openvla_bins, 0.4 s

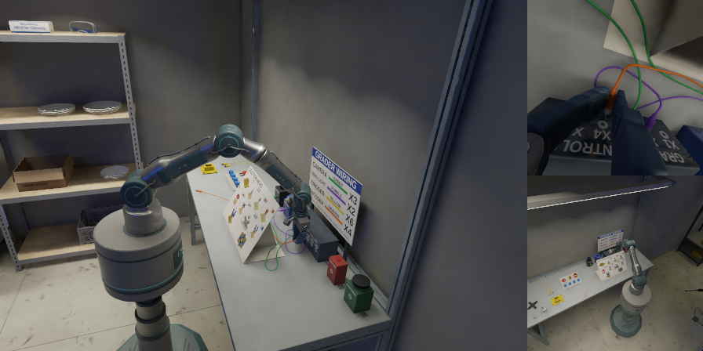R 150 288 1512, -4 85 53, -32 -51 80, 11. Base. Camera 957, 3 -90 -43

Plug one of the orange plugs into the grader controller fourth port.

130 128 129 127 128 129 0 128 128 128
